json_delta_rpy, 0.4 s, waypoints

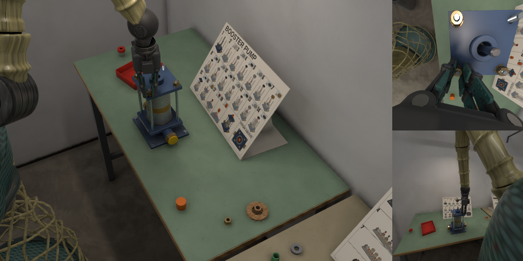R 405 -464 241, 0 1 -100, 38 -92 -1, 17. Base. Camera -584 -813 1112, 69 14 -71, 20 -98 0

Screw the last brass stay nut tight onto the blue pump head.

{"arm": {"position": {"x": 1.4, "y": -1.1, "z": -0.3}, "rotation": {"roll": -0.3, "pitch": -0.1, "yaw": -0.4}, "grip": 0.27}, "base": {"forward": 0.1, "left": 0.0, "turn_left": 0.0}}
